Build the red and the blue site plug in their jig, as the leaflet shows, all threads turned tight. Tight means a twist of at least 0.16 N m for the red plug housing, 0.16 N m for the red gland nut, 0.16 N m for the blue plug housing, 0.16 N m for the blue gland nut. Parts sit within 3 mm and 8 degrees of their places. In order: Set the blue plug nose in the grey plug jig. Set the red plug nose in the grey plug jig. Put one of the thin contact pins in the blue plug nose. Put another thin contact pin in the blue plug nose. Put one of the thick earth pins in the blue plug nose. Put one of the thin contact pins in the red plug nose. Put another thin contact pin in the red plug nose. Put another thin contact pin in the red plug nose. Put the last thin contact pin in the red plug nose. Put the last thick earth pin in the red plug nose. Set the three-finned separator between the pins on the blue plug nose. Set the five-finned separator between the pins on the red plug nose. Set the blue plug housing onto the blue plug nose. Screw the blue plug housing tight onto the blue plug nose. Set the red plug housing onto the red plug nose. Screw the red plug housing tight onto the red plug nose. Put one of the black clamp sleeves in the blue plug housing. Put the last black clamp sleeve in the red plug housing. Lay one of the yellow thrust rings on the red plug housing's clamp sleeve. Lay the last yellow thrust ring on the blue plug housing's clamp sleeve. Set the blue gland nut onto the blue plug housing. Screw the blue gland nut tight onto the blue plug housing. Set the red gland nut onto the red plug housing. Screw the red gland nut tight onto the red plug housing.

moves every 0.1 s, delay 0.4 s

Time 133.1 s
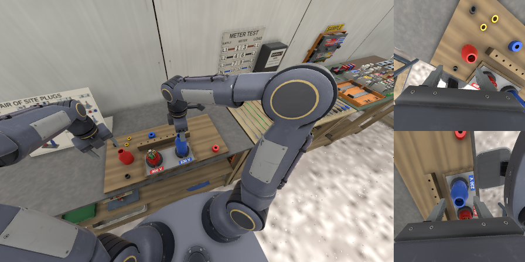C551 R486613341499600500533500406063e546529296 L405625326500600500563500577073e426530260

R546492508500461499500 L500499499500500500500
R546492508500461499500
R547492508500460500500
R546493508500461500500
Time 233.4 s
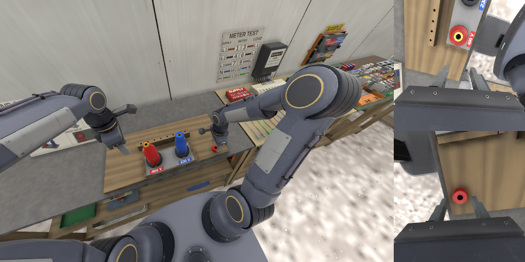C551 R526649346500600500471500596056e557533302 L427605315500600501564500423048e415530238

L461499480499460500500
L462500480499462501500
L461500480500462501500
L467501483500467500500
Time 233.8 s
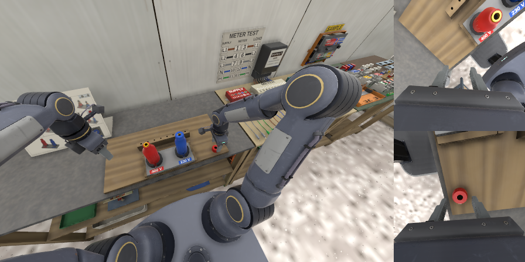C551 R526649346500600500471500596056e557533302 L410604307501600501595500469048e416529230

L474501486500473500500
L486500492500485500500
hold
hold
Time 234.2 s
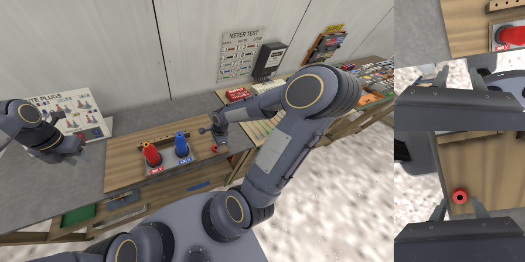C551 R526649346500600500471500596056e557533302 L395605300500600500598500521048e417529226

L501500499
hold
hold
R501500500
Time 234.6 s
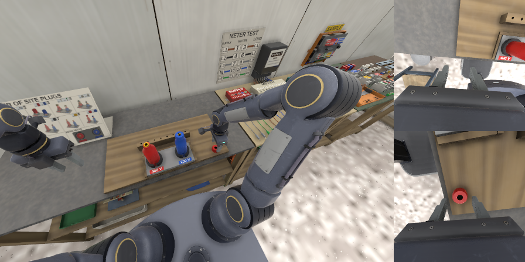C551 R526649346500600500471500596056e557533302 L391605298500600500594499534048e417529225

L502500499
hold
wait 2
R501508500
R501517500
